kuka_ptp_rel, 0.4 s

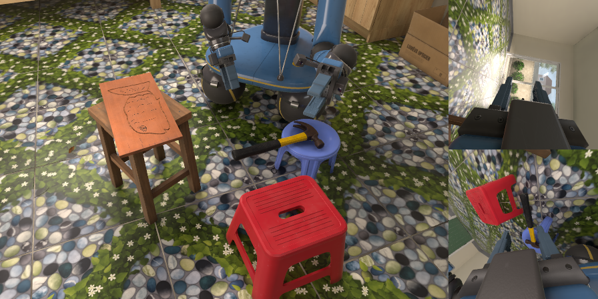R joints -20 12 119 19 -100 74, 508 16 385, 34 47 -82, -61 -55 -57, 56. L joints 15 22 102 35 -40 62, 738 307 559, 99 -11 0, 0 0 100, 45. Torso joints 73. Camera 1368 370 1004, -65 -29 -70, -41 91 0

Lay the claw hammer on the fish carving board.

R: PTP_REL {A1 -12.81, A2 7.99, A3 -14.80, A4 -6.98, A5 -3.71, A6 8.83}
L: PTP_REL {A1 3.11, A2 2.02, A3 -0.37, A4 -0.51, A5 -1.62, A6 0.99}
